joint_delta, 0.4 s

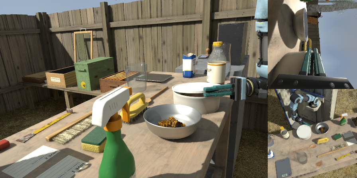R joints 96 44 -12 134 80 99 -83, 293 -497 94, 100 -9 0, -1 -10 99, 8. Torso joints 640. Camera 687 107 328, -19 -94 -29, -97 22 -7

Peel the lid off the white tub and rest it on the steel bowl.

R502496500498498499480492
